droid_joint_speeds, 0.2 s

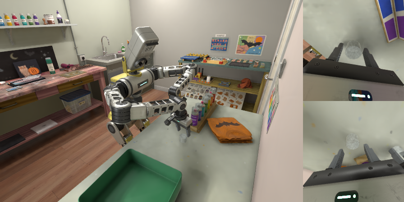R joints 99 38 -102 102 -82 68 -10, 456 -94 66, 7 25 -97, -96 30 0, 62. L joints 98 28 -106 125 -91 75 138, 310 67 23, -1 0 -100, 68 -73 0, 61. Torso joints 317. Base. Camera 718 -777 632, -51 73 -45, 83 56 -4

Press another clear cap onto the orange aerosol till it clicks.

[0.00, 0.00, 0.00, 0.00, 0.00, 0.00, 0.00, 0.44, -0.01, 0.00, -0.01, 0.00, -0.01, -0.01, 0.00, 0.44, 0.000, 0.000, 0.000, 0.00]
